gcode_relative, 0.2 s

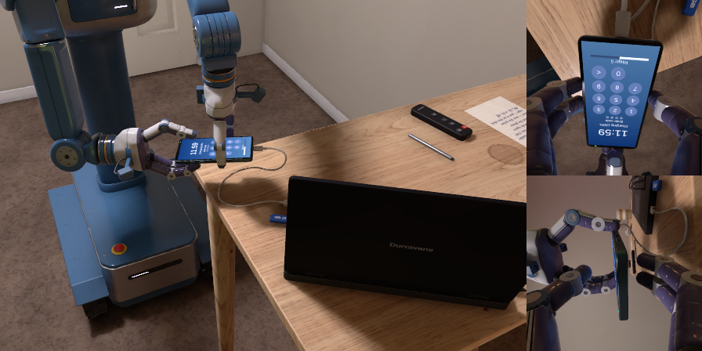R 623 48 100, 44 90 4, 0 4 -100, 50, tips 0 -34 145, 12 33 146, -12 33 146. L 648 107 107, -1 3 -100, 90 -44 -3, 69, tips 0 46 146, 12 -41 147, -12 -41 147. Camera 1412 -195 705, -69 35 -63, 44 90 3

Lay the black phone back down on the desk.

T1 G91 G1 X-9.2 Y-18.7 Z2.7 A0.0 B0.0 C0.0 S50.0
T2 G91 G1 X3.9 Y11.9 Z0.1 A-0.1 B-0.6 C-1.7 S54.4
